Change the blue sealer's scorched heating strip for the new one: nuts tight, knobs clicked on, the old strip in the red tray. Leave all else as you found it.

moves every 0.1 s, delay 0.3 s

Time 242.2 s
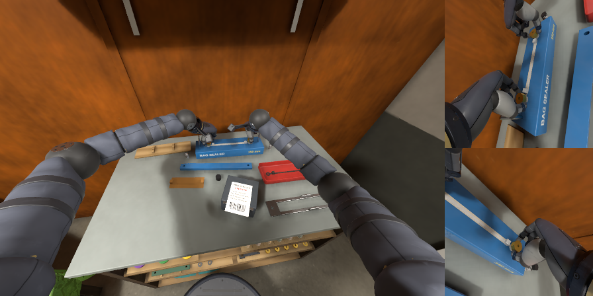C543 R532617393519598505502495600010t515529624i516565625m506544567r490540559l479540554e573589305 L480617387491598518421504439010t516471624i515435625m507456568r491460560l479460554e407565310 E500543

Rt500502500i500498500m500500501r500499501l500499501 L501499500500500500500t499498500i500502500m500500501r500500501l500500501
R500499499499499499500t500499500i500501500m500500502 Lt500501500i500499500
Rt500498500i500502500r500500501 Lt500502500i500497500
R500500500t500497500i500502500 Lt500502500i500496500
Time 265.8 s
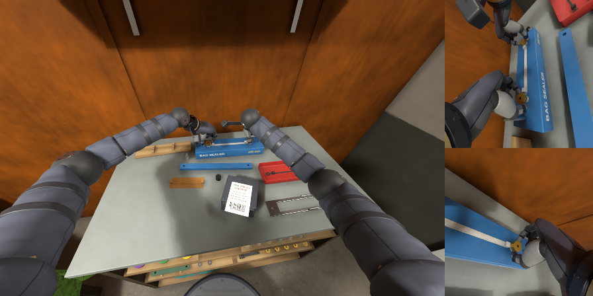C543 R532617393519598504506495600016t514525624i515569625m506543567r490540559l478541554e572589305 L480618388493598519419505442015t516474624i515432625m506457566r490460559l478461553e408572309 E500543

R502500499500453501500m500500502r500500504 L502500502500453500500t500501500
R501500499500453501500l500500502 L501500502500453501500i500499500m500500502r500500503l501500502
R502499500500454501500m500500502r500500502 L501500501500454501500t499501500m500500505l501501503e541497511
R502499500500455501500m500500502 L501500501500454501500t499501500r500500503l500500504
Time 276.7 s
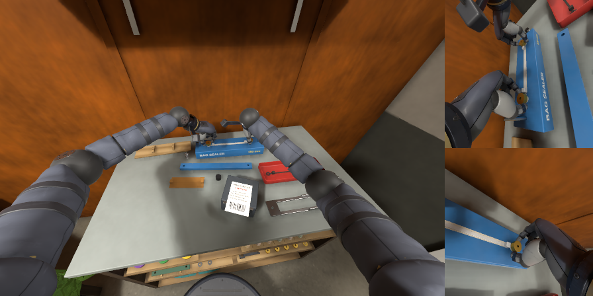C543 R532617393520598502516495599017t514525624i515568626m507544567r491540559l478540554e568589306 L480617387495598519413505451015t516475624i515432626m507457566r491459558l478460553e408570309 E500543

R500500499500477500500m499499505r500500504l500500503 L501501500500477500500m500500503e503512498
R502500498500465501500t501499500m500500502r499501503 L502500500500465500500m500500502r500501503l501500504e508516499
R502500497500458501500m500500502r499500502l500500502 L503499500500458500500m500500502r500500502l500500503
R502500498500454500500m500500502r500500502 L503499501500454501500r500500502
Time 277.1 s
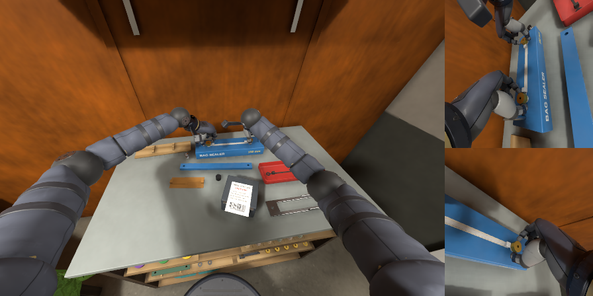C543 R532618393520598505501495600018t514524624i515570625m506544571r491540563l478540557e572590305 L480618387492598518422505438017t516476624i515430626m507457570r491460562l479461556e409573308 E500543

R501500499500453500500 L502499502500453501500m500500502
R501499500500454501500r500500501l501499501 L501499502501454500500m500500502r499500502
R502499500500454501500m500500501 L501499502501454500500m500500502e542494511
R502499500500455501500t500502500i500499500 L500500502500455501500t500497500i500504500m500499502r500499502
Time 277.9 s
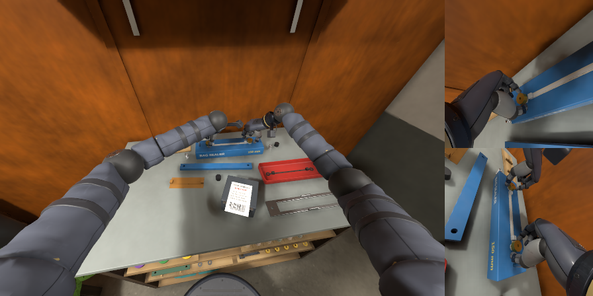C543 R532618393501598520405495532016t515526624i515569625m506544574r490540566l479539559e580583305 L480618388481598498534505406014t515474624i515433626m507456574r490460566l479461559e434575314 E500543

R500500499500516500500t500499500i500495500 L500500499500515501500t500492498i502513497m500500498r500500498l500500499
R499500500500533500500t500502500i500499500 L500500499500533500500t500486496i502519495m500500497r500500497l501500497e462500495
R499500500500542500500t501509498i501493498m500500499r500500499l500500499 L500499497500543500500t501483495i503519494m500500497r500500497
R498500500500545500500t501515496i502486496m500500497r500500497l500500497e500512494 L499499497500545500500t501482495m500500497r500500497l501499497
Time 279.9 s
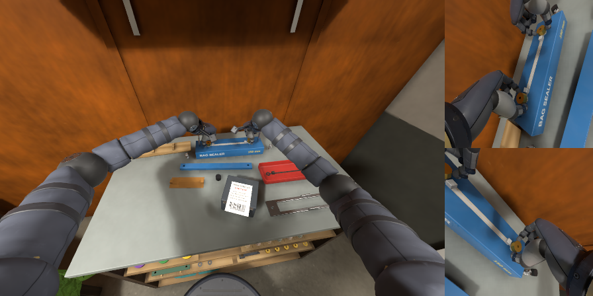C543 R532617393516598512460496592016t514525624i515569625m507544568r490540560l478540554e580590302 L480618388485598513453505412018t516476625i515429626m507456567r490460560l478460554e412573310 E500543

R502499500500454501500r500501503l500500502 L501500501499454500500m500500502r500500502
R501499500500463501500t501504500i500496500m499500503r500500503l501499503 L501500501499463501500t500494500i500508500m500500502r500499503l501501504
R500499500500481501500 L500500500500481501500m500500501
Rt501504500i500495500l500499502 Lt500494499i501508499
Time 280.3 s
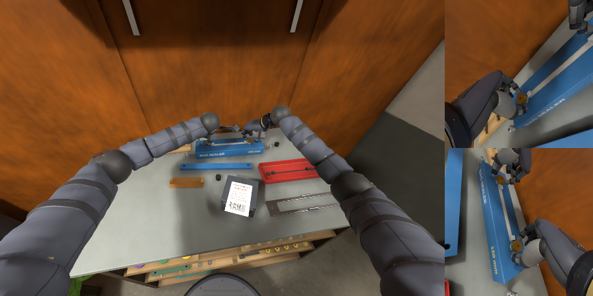C543 R532618393505598519411496546017t514525624i515569625m507544572r490541564l478540557e582585303 L480617388481598501519505402018t515476625i515429626m506457573r490460563l479460556e429574314 E500543

Rt500499500i500495500 Lt500497499i501506498
R499500499500509499500i500494500 L500501498499509500500t500490497i501512496m500500498r500500499l500500499e490497500
R499501500500527499500t500503500i500496499 L500500498499526500500t500484495i502518494m500500497r500500497l500500497
R499501500500540500500t501511498i501491497m500500498r500500498l500501498 L499499497500540500500t500482495i503521494m500500497
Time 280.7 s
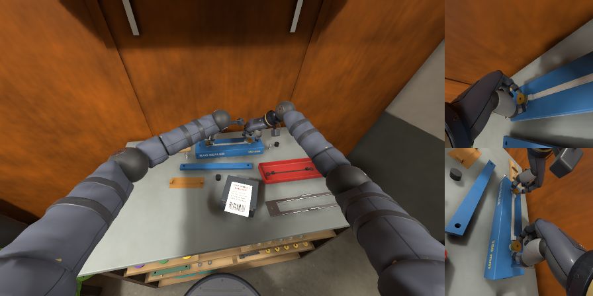C543 R532617393501598520405495530013t515527624i515566626m506544574r490540566l479539560e580583305 L480617388481598499536506407012t516473625i515434626m506457574r490460566l479461559e435574315 E500543

R499500500500544500500t502517496i502485495m500500497r500500497l501500497 L499500497500545500500m500500497r500500497l501500497
R499500500500546500500t502517495i502484495l501501497 L498500498500546500500m500500497r500500497
R498500501500547500500t502515496m500500497r500500497l501501497 L498500498500547500500m500500497l501499498e464495490
R499500501501546500500t502515495i503482494m500500497r500500497 L497500498500547500500m500500497r499500497l500500498
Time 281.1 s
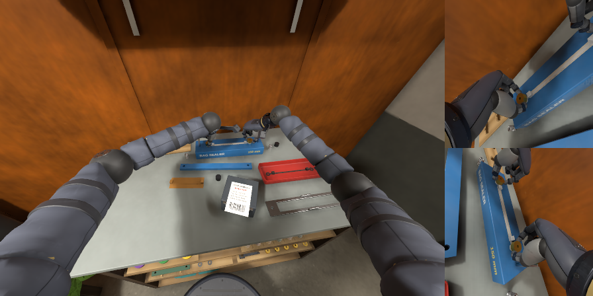C543 R532618393511598516431496573011t514529624i515565626m506544573r490540564l479539558e584587302 L480618388481598507486505401010t516471624i515435626m506456571r491460563l479461556e420575312 E500543

R499499501501543500500m500500497r500500497l500500498 L497500499500543499500e481493494
R499499501500539500500m500500497r500500497l500500498 L497500500500539499500m500500497r500499497l500500498
R500499501500528500500m500500497l500500498 L498499500501528499500
R500499500500513499500t502515496i502484495 L499499500501513499500t499484495i503518494m500500498
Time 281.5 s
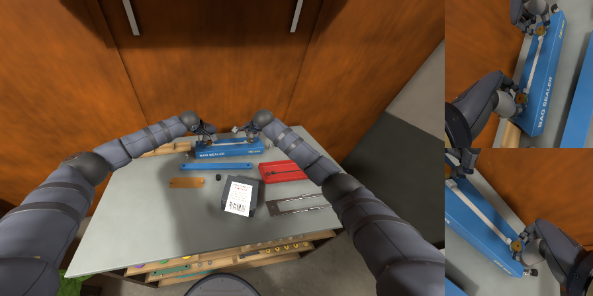C543 R532618393518598507491494599010t515529624i515565626m506544569r491540561l479540555e575589304 L480618387490598517428504431010t516471624i515435626m506456567r490460559l479461554e409572309 E500543

R500499499499503499500t501507498i501492498m500500499 L499500500500503500500t499492498i502509498
Rt500501500i500501500m500500502r500500501l500500501 Lt499500500i500499500m500500501r500501501l500500501
Rt500498500i500502500 Lt500501500i500498500m500500502
Rt500497500i500502500 L500500500t499502500i499498500
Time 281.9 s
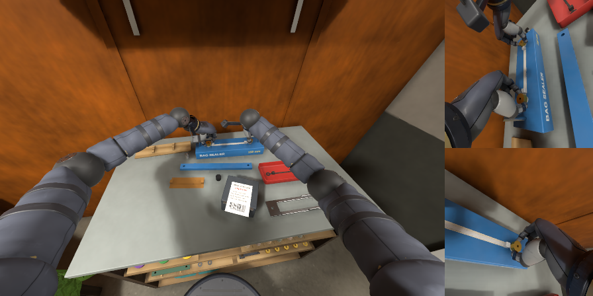C543 R532618393520598502517495598011t515529624i515565626m506544566r491540559l479540553e569589306 L480618387495598519413505451011t517472625i515435626m506456565r491459557l479461552e408572309 E500543

R500500500t500497500i500502500 Lt499504500i499497500
Lt499505499i500495499m500500502r500500502l500500502
Ri500502500r500500501l500500501 Lt499503500m500499503
R500500500500499500500t500499500i500501500m500500502r500500503l500500502 Lt499500500i501499499m500499504r499499504
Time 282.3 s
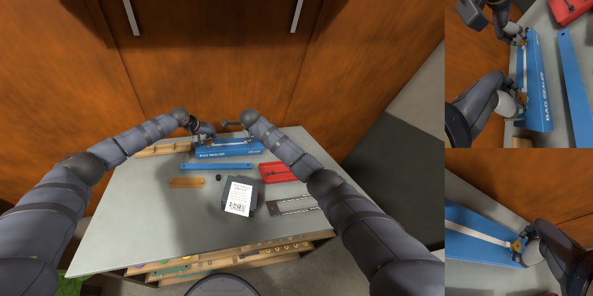C543 R532618393520598502516495599015t515526624i515569626m506544568r491540560l479540554e569588306 L480618388495598519413505451015t517475625i514432626m506456566r491460559l479461553e408572309 E500543

R500500499500489500500r499501503l500500503 L500500500500490500500t499499500i500501500m500501505r499500504l500500502
R500500499500474500500m500500502r499501503 L501500500500474500500t499499500i500502500m500500502r500500504e500501500
R501500499500464501500m500500502r500500502l500500502 L502500500500463500500m500500502r500500502l500500502
R502500499500458501500m500500502r500500502e531497491 L503499501500458500500m500500502r500500502
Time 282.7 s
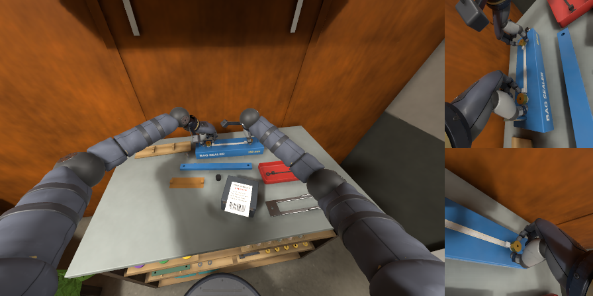C543 R532618393520598503510495599017t515525624i515570626m506544570r490540562l478540556e570589306 L480618388494598519416505446019t516477624i515429625m506456571r490460563l478461556e408572309 E500543

R502499499500455501500m500500502r500500502l500500501 L502499502500456500500l501500502
R502499499500455501500m500500502r500500502 L502500502500455500500
R502499499500455501500m500500502l500499501 L501500501500454500500l500500502
R502499500500454501500 L501499501500454500500l500500501
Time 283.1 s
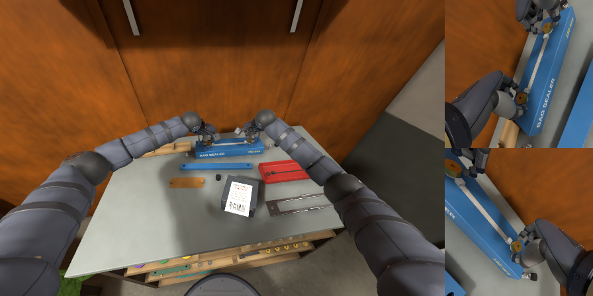C543 R532618393515598513452496588017t515525624i515570626m506544572r490540565l478540558e582588302 L480618388484598512461505408018t515477624i515430625m507456574r490460566l478461558e413573311 E500543

R501499500500456501500t501502501i500495500m500500501l501499501 L501500501500456501500t500497500i500503500
R500499500501472501500t501504501i500494500 L501500501500471501500t500495500i500505500e534495505
R500499500501489500500t500504500i500493499 L500500500t500495500i500505500
R500500499500498500500t500501499i500492499 Lt500495500i500505500
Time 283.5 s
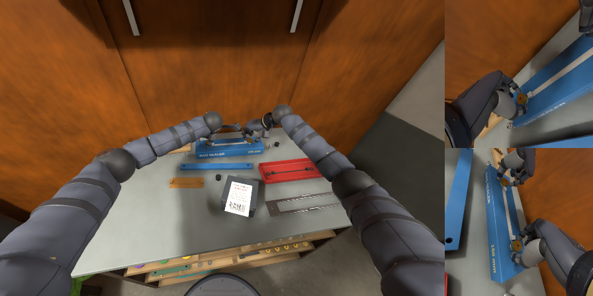C543 R532618393503598519408495540017t515525624i515569626m506543574r490540566l478539559e582583304 L480618388481598500526505404017t515476624i515430625m507456574r490460566l478461559e431574314 E500543

R499500499500503500500t500504499i500494499 L499500499499502500500t499500500i500503500
R499501500500518500500t501512497i502489497m500500498r500500498l500500498 L500500499500517500500t500494498i501506498
R499501500500534499500t502517496i503485496m500500497r500500497e510516489 L500500498500534500500t501487496i502513496m500500497r500500497l500500498
R498500499500542499500t502514496i502487496m500500497r500500497l501500497 L498500497500543500500t501482494i502516494l501500497
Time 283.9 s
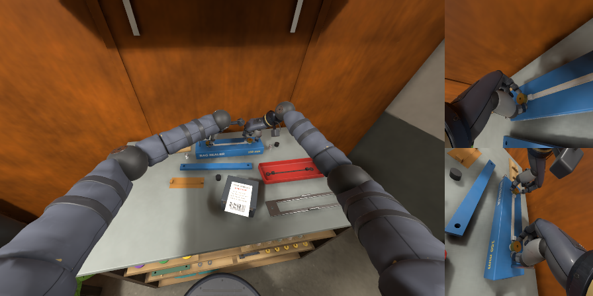C543 R532618393501598520405494532014t515526625i515566626m506543574r490540566l479539560e581583305 L480618388480598498534505406013t515473625i515434626m507456574r490460566l479461559e435572315 E500543

R498499500500545500500t503515496i501485495m500500497r500500497e497514494 L498500498500546500500t500483495i502516495m500500497r500500497e457499490
R499500501500547500500t504516496i502483495m500500497r500500497l501501497 L499499498500547500500i503517495m500500497r500500497l501499497
R499499501500548500500t504517495i503482494m500500497r500500497 L499499498500547499500m500500497r500500497
R499499501501545500500m500500497r500500497l500500498 L498499499500544499500m500500497r500500497l500500498e477493493
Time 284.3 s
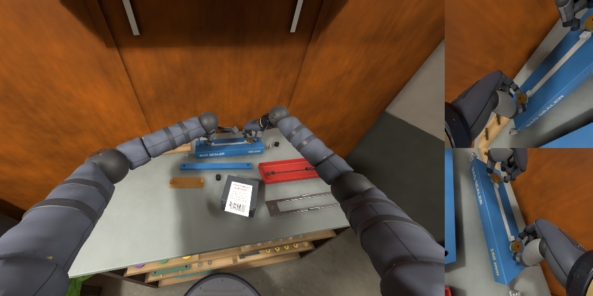C543 R532618393512598515438496578011t513529624i515565626m506544570r490540563l479539556e583589301 L480618388482598509477505403010t517471624i515436625m507456571r490460563l479461557e418573312 E500543

R499499501501541499500m500500497r500500497l500500498 L498499499500540499500m500500497r500499497l500500498
R500499501500535499500t504517495m500500497l500500498 L499499500500534499500
R500499500500520499500 L499499501500520499500m500500497r500499498l500499498
Rt503512497i501488496r500501499 Lt499489497i501512497m500500498
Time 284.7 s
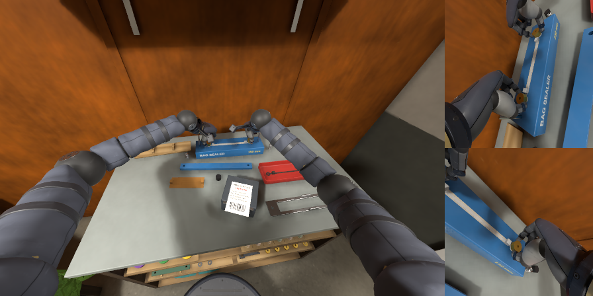C543 R532617393518598505499495600010t514529624i516565626m506544566r490540559l479540553e572590304 L480617387491598518423504436010t516471624i516435625m507456567r490460559l479460554e408571309 E500543

Rt501503499i500496499m500500501r500500501 Lt499497499i500503499m500500501r500500501l500500501
R500499500500496500500t500499500i500501500r500500501l500500501 L501500500500496500500t499501500i500499500
R500499499500483500500t499498500i500502500 L500500500500483500500t499502500i500497500
R500499498500469500500t500497500i501503500 L501500500500469500500t499502500i500496500
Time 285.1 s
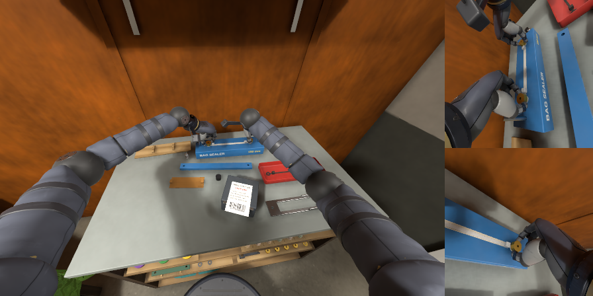C543 R532617393520598502516495599011t514529624i516566626m506544565r491540558l479540552e568590306 L480617388495598519413505451011t517472624i515436625m507456565r490459558l478459552e408571309 E500543

R501500498500460500500t500497500 L502500500500460500500t500502500
R502501499500456500500 L503499501500456500500i501499500
R502500499500454501500i499501500m500500504r500500502l500500502 L502500502500454500500t500501500
R502499499499454501500m500500506r500499503 L501500502500453500500i500499500m500500502r500500502l500500501
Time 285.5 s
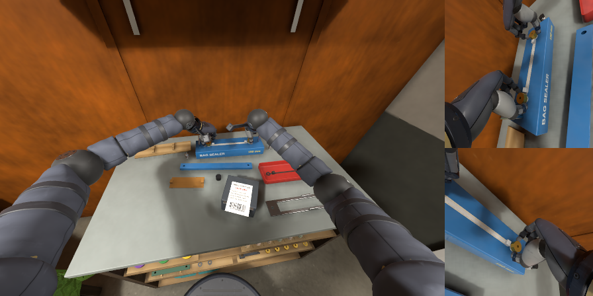C543 R532617393518598509476495597016t514525624i516569626m506544566r491540559l479540553e576591303 L480617388488598515439505421016t516474624i515431625m507456566r490459559l478460554e409571310 E500543

R502499500500454501500t501500500m500500506r500500502 L501500501500454500500t499501500m500500505r500500503l500500502
R501500500500454501500m500499503r500500502l500500502 L501500501500454501500m500500506r500500504l500500503
R501499500500463501500t501505500i500494500m500500503r499501505l500499505 L501501500499463501500t498496500i499505500m499500506r500500505l501501505
R500499500500481501500 L501501500499481501500
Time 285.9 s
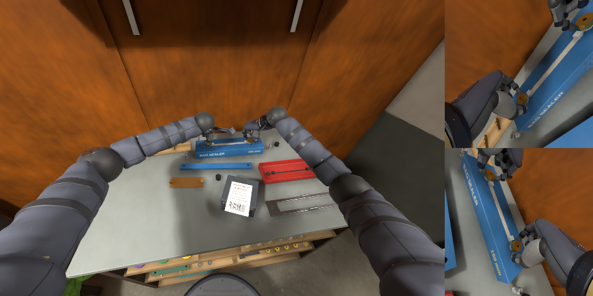C543 R532617393508598518420496560018t514524624i515570626m507543571r491540561l479540555e583587302 L480617388481598505503505400017t516475624i516430625m507456569r490459561l478460555e423572314 E500543

Ri500494499 Lt500496500i500505500
R499500499t500499500i500493499 L499500499500500500500t500501500i500501500
R499501499500509499500t500500499i500497500 L499500499500509500500t500494499i501507498m500500499l500500499
R499501500500526499500t501507498i501493498m500500499r500500499l501500499 L500500498500526500500t501488497i502513496m500500497r500500497l500500497e469500496
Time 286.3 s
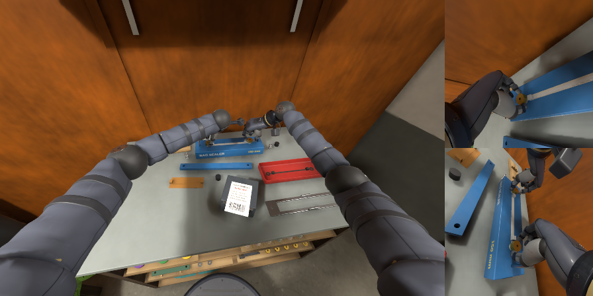C543 R532617393501598519405494531013t515527624i515566626m507543574r490541566l478539560e579583305 L480617388480598498536505407013t515473624i515434626m506457574r490459566l479461559e435572315 E500543

R499500500500540499500t501515496i502488496m500500497r500500497l501500497 L500500497500540500500t501483495i503517494
R499500499500545500500t502518495i503483494 L499500497500545500500m500500497r500500497l501500497
R498500500501546501500m500500497r500500497l501500497 L499499498500546499500i502517495m500500497r500500497
R499499501501547500500t503516496m500500497r500500497l501501497 L499499498500547499500m500500497l501499498e465496490
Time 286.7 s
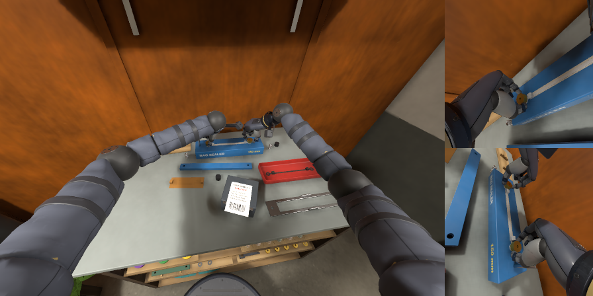C543 R532618393508598517420496560011t515528624i515564625m507543573r490541565l479539559e583587302 L480618388480598504503505400010t516471624i515435625m506456572r490459563l479461557e424572314 E500543

R499499501500546500500i502483494m500500497 L499499498500546499500m500500497r500500497l500500498
R499499501500543500500m500500497r500500497l500500498 L498499499500542499500e483492495
R499499501500539500500m500500497l500500498 L498499500500539499500m500500497r499500497l500500498
R500499500500528499500m500500497r500501497l500500498 L499499500501528499500
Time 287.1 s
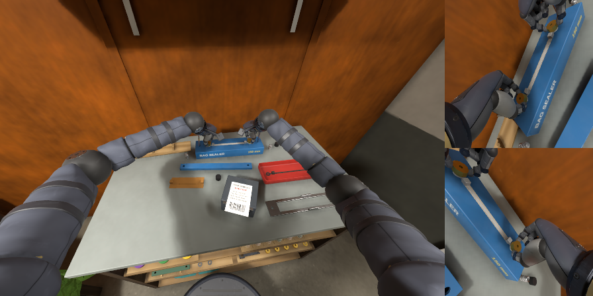C543 R532618393517598509476495597010t514529624i516564625m507544569r490540561l479540555e578590303 L480618387487598515439504421010t516471624i515435625m506456568r491460560l479460554e410571310 E500543

Ri503484495r500500498 Li503516495m500500498
Rt501507498i501492498r500500499 L500499500500502500500t499492498i501508498
R500499499t500499500i499500500m500500502r500500501l500500501 Lt499500500i500499500m500500501r501500501l500500501
Rt500498500i500501500m500500502 Lt500501500i500498500m500500502
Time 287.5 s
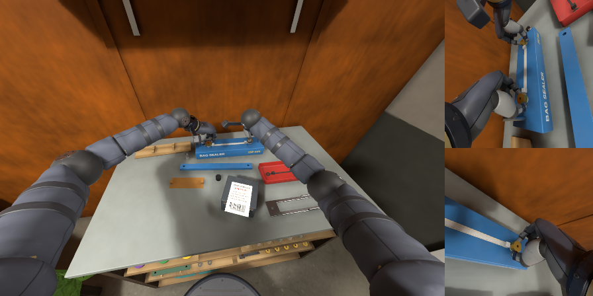C543 R532618393520598502516495599010t514529624i515564625m507544565r490541558l479540553e568589306 L480618387495598520413506451010t516471624i515435625m506456565r490460558l479460552e408571309 E500543

Rt500497500i500502500 Lt500502500i500497500r500500501
Rt500497500i500502500r500500501 Lt500502500i500497500
hold
Lm500500502r500500502l500500501
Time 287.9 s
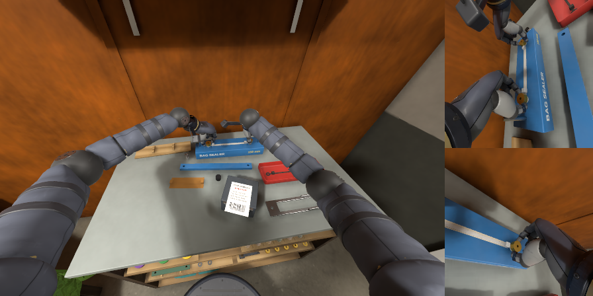C543 R532618393520598502516495599014t514526624i515567626m507544567r490541559l478540553e568589306 L480618388495598520413505451014t516474624i515433625m506456567r491460559l478460553e408571309 E500543

R500500500500490500500i500501499m500500502r500500502l500500502 L500501499499490500500t499501500i500499500r500500503l500500503e500504499
R500500499500474500500m499501504 L501501499499475500500t499501500m500500502r500500504l500500503e503513498
R501500498500463501500t501499500i500501500r500500502 L502500500500464500500t499501500m500500502r500500504l500500503e508514500
R501500498500457501500m500500502r500500502l500500502 L502499501501458500500m500500502
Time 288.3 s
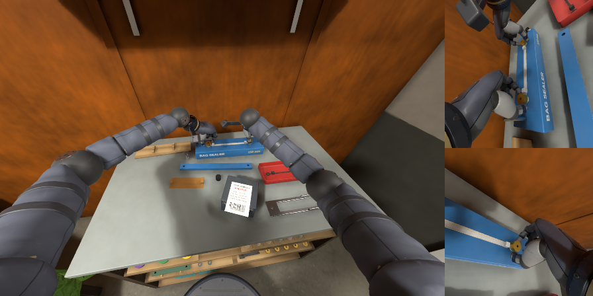C543 R532618393520598503510495599017t514524624i515568625m507544568r490540560l478540554e570589306 L480618388494598519416505446016t516475624i515430625m506456568r490460561l478460555e408571309 E500543

R501500498500454500500m500500502r500500502 L502498502501455500500m500500502r500500502l500500502
R501500498500453500500m500500502r500500502 L501500502500454500500m500500502r500500502
R502500499500454501500m500500502r500500502l501500502 L501500502500454501500m500500502l501500501
R502500500499454501500m500500502r500500502 L501500501500455501500m500500502l501501501e544496511
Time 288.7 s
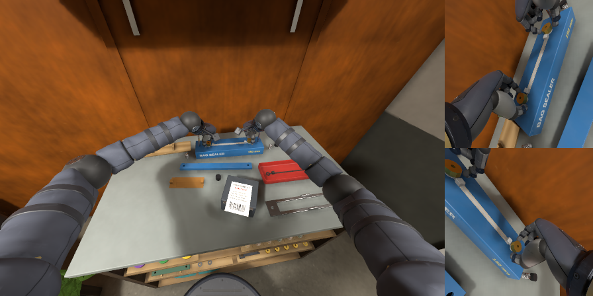C543 R532618393515598513452496587018t515524624i515570625m506544571r490540563l478540557e581589302 L480617388485598512461505408017t515476624i515430626m506457571r490460565l478460558e414575310 E500543

R502499501500457501500t500503501i500495500r500500502l501499502 L501500501500458501500t500496500i500505500m500500503
R500498500500473501500t500504501 L500500500500474501500t500495500m500500502
Rt500504500i500494500m500500501l500500501 Li500506500e511495503
R499499499500499500500t500506500i501493500 Lt500499500i500502500
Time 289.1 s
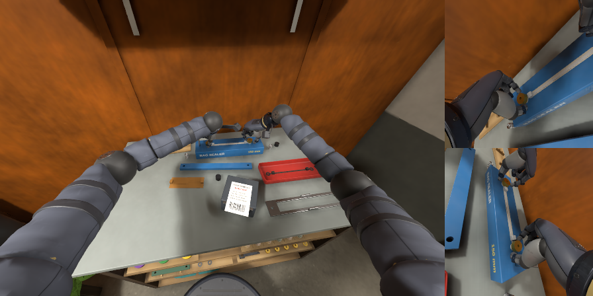C543 R532618393503598519408495539017t515524624i515569626m506544573r490540566l479539559e581584304 L480618388481598500525505403016t515475624i515431626m506457573r490460566l479461559e431575314 E500543

R499500499500503500500t500502499i501497499 L499500499499503500500t500493498i501508498m500500499r500500499l500500499
R499501500500519500500t501509497i502491497m500500499r500500499l500500499 L500500499499518500500t501487496i502514495m500500497r500500497l500500498
R499501500500536500500t502516495i502486495m500500497r500500497l500500497 L500500498500535500500t501483495i503518494l501500497
R498500499500543500500t502519495i502483495l501500497 L499499497500543500500i502516495m500500497r500500497
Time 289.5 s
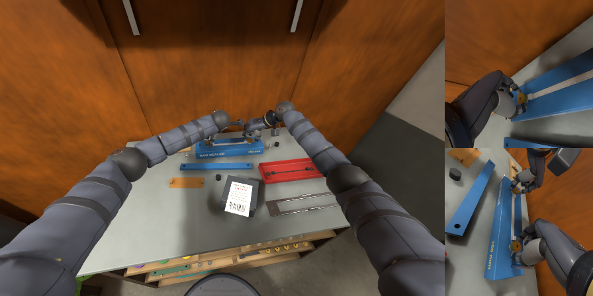C543 R532617393501598519405495532014t515526625i515566626m506544574r490540566l479539560e580583305 L480618388480598499531505405013t516473624i515433626m506457574r490460566l479461559e433574314 E500543

R498499500500545500500m500500497r500500497l501501497 L498499498500545500500i502516495m500500497r500500497l501499497e459499490
R498499500500547500500t503517495i503482494m500500497r500500497l501501497 L498499498500546499500m500500497r500500497
R498499501501547500500m500500497r500500497 L498499498500546499500t499484495m500500497r500500497l500500498
R498499501501545499500m500500497r500500497l500500498 L498499499501544499500m500500497r500500497l500500498e479492494
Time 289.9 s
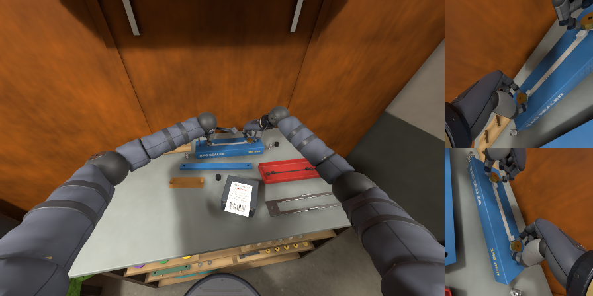C543 R532618393512598515439495579011t514529624i515565625m507544571r490540563l479539557e584587302 L480618388482598509474504403011t517472624i515435625m507457570r491460562l479461556e417575311 E500543

R498499501500542499500 L498499499501541499500
R499499501500533500500m500500497r500501497l500500498 L498499500500533499500i503517495m500500497r499499498l500499498
R499499500500518500500 L499499500500517499500
Rt501510497i501489497m500500499r500500499 Lt499491498i502510497m500500499r500500499
